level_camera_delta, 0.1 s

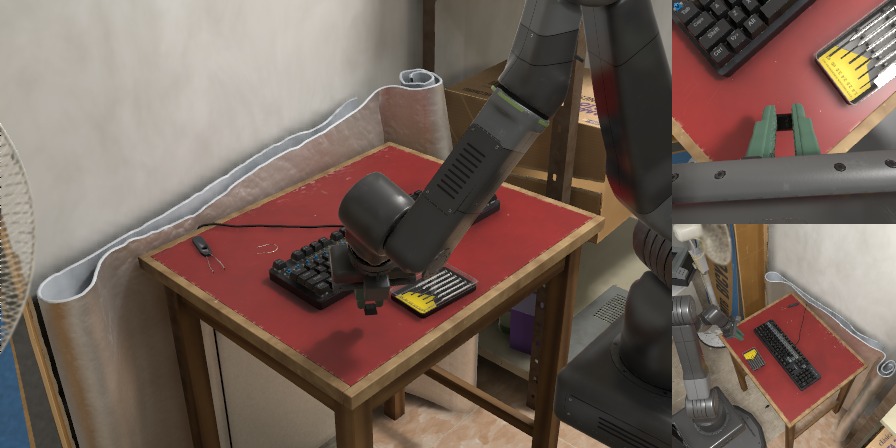R 17 655 937, -5 88 47, 99 0 10, 15. Base. Camera 710, -2 49 87, 100 5 0

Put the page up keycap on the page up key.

R507495525501535500498 B500500500
